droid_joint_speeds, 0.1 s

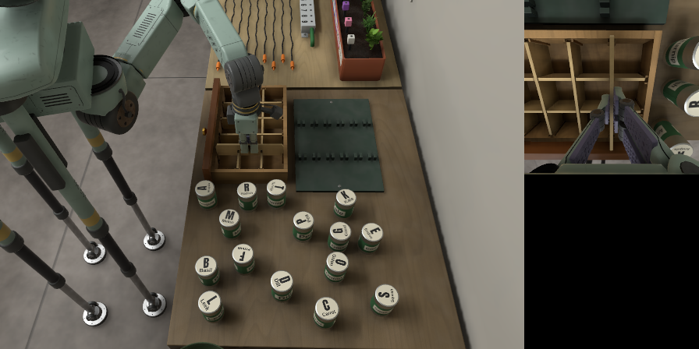R joints -55 107 77 132 68 88 -65, 554 -84 77, -1 0 -100, -22 -98 0, 4. Torso joints 562. Base. Camera 481 -780 930, 8 57 -82, 98 -19 -3

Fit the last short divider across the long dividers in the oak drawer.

[0.04, -0.05, 0.20, 0.06, 0.17, -0.12, -0.05, 1.00, 0.000, 0.000, 0.000, 0.00]
